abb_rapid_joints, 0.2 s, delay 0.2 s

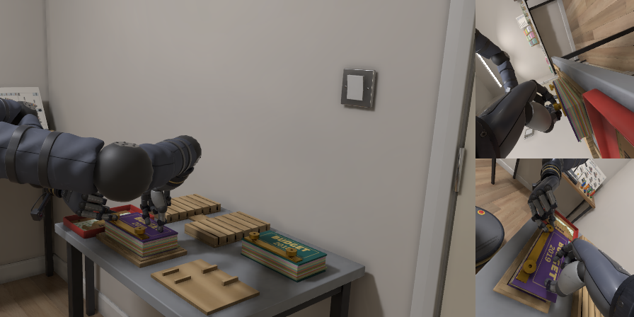R joints 81 38 -89 89 114 -62 -58, 518 -83 69, 1 1 -100, -16 99 0, 25, tips 14 20 124, 15 75 125, 7 43 75, -10 40 66, -21 39 59. L joints 76 46 -116 132 -31 -37 22, 446 13 73, 91 -25 -34, 27 96 0, 3, tips 17 -40 121, 14 -71 124, 7 -45 62, -10 -43 56, -22 -42 51. Torso joints 609. Base. Camera 103 -1150 482, 50 84 -21, 86 -51 4
T_ROB_R: MoveAbsJ [81.5,38.1,-89.0,88.7,114.0,-62.2,-57.6], vmax, fine, tool0;
T_ROB_R: g_MoveTo 24.8;
T_ROB_R: Set_thumb [14.3,19.6,124.0];
T_ROB_R: Set_index [15.1,75.4,125.2];
T_ROB_R: Set_middle [6.6,43.4,74.5];
T_ROB_R: Set_ring [-9.6,40.1,65.6];
T_ROB_R: Set_little [-21.2,39.1,59.5];
T_ROB_L: MoveAbsJ [76.1,46.4,-115.6,131.5,-30.8,-36.7,22.4], vmax, fine, tool0;
T_ROB_L: g_MoveTo 2.9;
T_ROB_L: Set_thumb [16.6,-39.9,121.2];
T_ROB_L: Set_index [14.5,-70.5,123.6];
T_ROB_L: Set_middle [6.6,-45.0,62.4];
T_ROB_L: Set_ring [-10.1,-43.1,55.9];
T_ROB_L: Set_little [-21.9,-41.7,50.9];
Set_torso [609.1];
Set_base [0.0,0.0,0.0];

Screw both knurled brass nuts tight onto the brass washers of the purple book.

T_ROB_R: MoveAbsJ [80.9,37.9,-89.4,88.4,113.7,-62.0,-57.9], vmax, fine, tool0;
T_ROB_R: g_MoveTo 22.9;
T_ROB_R: Set_thumb [15.3,21.5,124.1];
T_ROB_R: Set_index [15.1,76.5,126.1];
T_ROB_R: Set_middle [6.6,43.4,74.6];
T_ROB_R: Set_ring [-9.7,40.2,65.4];
T_ROB_R: Set_little [-20.9,39.3,59.2];
T_ROB_L: MoveAbsJ [76.0,46.0,-115.4,131.2,-30.9,-36.0,22.7], vmax, fine, tool0;
T_ROB_L: g_MoveTo 7.4;
T_ROB_L: Set_thumb [16.5,-36.4,121.3];
T_ROB_L: Set_index [14.6,-74.1,124.1];
T_ROB_L: Set_middle [6.6,-45.1,62.4];
T_ROB_L: Set_ring [-10.2,-43.4,55.7];
T_ROB_L: Set_little [-21.2,-40.9,51.6];
